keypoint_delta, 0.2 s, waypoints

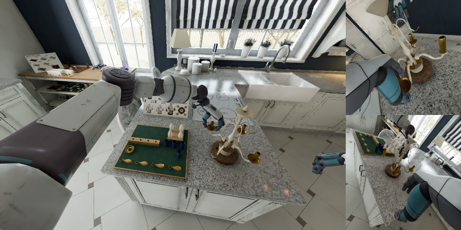R 593 453 173, 0 100 0, -46 0 89, 69, tips 22 13 153, 30 103 155, 6 102 155. L 260 556 549, 3 100 -4, -92 4 39, 51, tips 21 -21 153, 30 -93 155, 6 -92 154. Base. Head 13 40. Camera 697, 0 64 77, 100 0 0

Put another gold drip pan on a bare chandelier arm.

R500500500502500496498500504t500500500i500500500m500500500 L500500500496500502504499498t500501500i500499500m500499500 B500500500 E499500
